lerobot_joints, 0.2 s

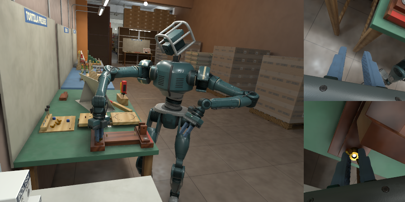R joints 93 28 -120 55 -71 69 132, 600 -266 866, 0 0 -100, -95 33 0, 15. L joints 63 66 -80 129 -121 52 22, 415 162 908, 40 -41 -82, -71 -70 0, 28. Torso joints 396. Base. Camera 1441 248 1387, -92 -26 -29, -29 95 8
{"right_j1.pos": 93.0, "right_j2.pos": 28.0, "right_j3.pos": -119.5, "right_j4.pos": 55.2, "right_j5.pos": -70.6, "right_j6.pos": 68.7, "right_j7.pos": 131.9, "right_grip.pos": 13, "left_j1.pos": 62.8, "left_j2.pos": 66.3, "left_j3.pos": -80.1, "left_j4.pos": 129.4, "left_j5.pos": -120.5, "left_j6.pos": 51.8, "left_j7.pos": 22.1, "left_grip.pos": 26, "t1.pos": 396.5, "forward.pos": 0.0, "left.pos": 0.0, "turn_left.pos": 0.0}

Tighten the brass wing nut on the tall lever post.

{"right_j1.pos": 92.9, "right_j2.pos": 27.9, "right_j3.pos": -119.6, "right_j4.pos": 55.1, "right_j5.pos": -70.5, "right_j6.pos": 68.7, "right_j7.pos": 132.6, "right_grip.pos": 26, "left_j1.pos": 62.8, "left_j2.pos": 66.3, "left_j3.pos": -80.1, "left_j4.pos": 129.4, "left_j5.pos": -120.5, "left_j6.pos": 51.8, "left_j7.pos": 22.1, "left_grip.pos": 26, "t1.pos": 396.5, "forward.pos": 0.0, "left.pos": -0.1, "turn_left.pos": 0.0}
